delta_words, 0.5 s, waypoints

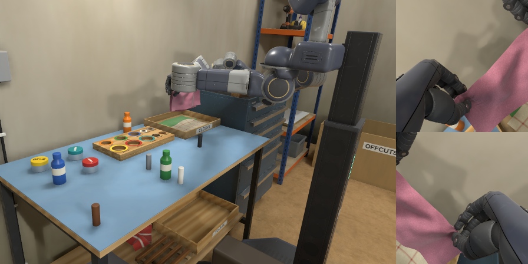R 4 276 1511, -29 93 21, -88 -35 34, 0, tips 17 38 122, 21 56 124, 4 46 125, -12 47 121, -28 88 110. L -99 291 1372, -29 93 21, 59 34 -73, 0, tips 16 -40 123, 21 -54 125, 4 -52 125, -12 -47 122, -27 -49 110. Base. Camera 501, 2 33 94, 100 -7 0

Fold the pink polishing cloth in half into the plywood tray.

R left 28 down 20 away 50 tipaway 3 tipleft 4t499506498i500497499m500496498l500501500 L left 25 down 20 away 47 tipaway 3 tipleft 4t500487495i500509497m500504498r500500500l500500500 B500500500
